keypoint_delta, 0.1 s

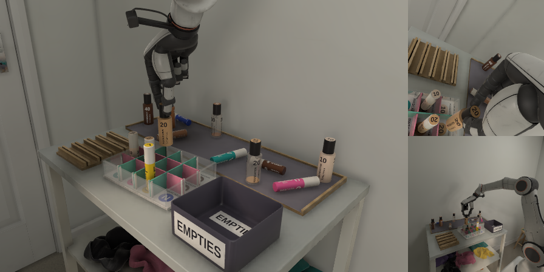R -95 231 756, 1 100 2, -45 -1 89, 8, tips 21 45 176, 22 85 178, 9 64 89, -14 60 80, -31 59 72. Base. Camera 1200, 0 38 92, 100 -1 0

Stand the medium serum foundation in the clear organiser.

R502507497497500505504500490t501512497i502489496m500500500r500500500l501500500 B500500500
